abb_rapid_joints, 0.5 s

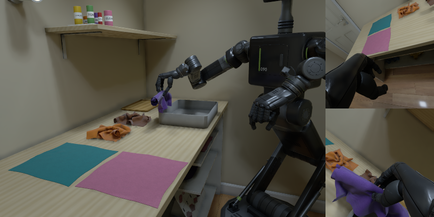R joints 34 52 -31 127 6 -102 74, 478 -357 978, 33 -19 -92, 69 -62 37, 11, tips 15 24 125, 23 50 125, 3 50 127, -13 56 121, -28 49 109. L joints 45 72 -46 124 67 -55 26, 424 241 944, 3 -13 -99, -90 42 -9, 19, tips 15 -23 124, 16 -70 125, 6 -43 74, -10 -40 66, -21 -39 59. Torso joints 295. Base. Camera 1059 737 1191, -46 -85 -24, -88 48 -2
T_ROB_R: MoveAbsJ [34.0,51.7,-30.8,126.6,5.6,-102.2,74.2], vmax, fine, tool0;
T_ROB_R: g_MoveTo 10.9;
T_ROB_R: Set_thumb [15.0,24.0,125.2];
T_ROB_R: Set_index [22.7,50.1,125.4];
T_ROB_R: Set_middle [3.0,49.7,126.8];
T_ROB_R: Set_ring [-12.7,55.6,121.1];
T_ROB_R: Set_little [-27.6,48.6,108.8];
T_ROB_L: MoveAbsJ [44.7,72.0,-45.9,124.4,66.6,-54.9,26.3], vmax, fine, tool0;
T_ROB_L: g_MoveTo 18.8;
T_ROB_L: Set_thumb [15.2,-23.0,124.2];
T_ROB_L: Set_index [15.5,-70.3,125.0];
T_ROB_L: Set_middle [6.2,-43.3,74.0];
T_ROB_L: Set_ring [-9.7,-40.5,66.0];
T_ROB_L: Set_little [-21.3,-38.8,59.2];
Set_torso [295.1];
Set_base [0.0,0.0,0.0];

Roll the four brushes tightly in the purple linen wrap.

T_ROB_R: MoveAbsJ [34.3,51.4,-31.2,126.7,5.3,-102.7,74.1], vmax, fine, tool0;
T_ROB_R: g_MoveTo 0.0;
T_ROB_R: Set_thumb [16.2,41.1,121.2];
T_ROB_R: Set_index [20.7,41.6,122.1];
T_ROB_R: Set_middle [4.0,43.5,123.7];
T_ROB_R: Set_ring [-12.5,55.4,121.5];
T_ROB_R: Set_little [-27.5,49.0,108.8];
T_ROB_L: MoveAbsJ [44.5,72.3,-45.8,124.2,67.0,-54.5,25.8], vmax, fine, tool0;
T_ROB_L: g_MoveTo 19.1;
T_ROB_L: Set_thumb [15.3,-23.1,124.1];
T_ROB_L: Set_index [15.6,-70.8,125.0];
T_ROB_L: Set_middle [6.1,-44.0,74.2];
T_ROB_L: Set_ring [-9.8,-40.6,65.7];
T_ROB_L: Set_little [-21.0,-38.8,59.2];
Set_base [-13.7,-40.9,6.2];
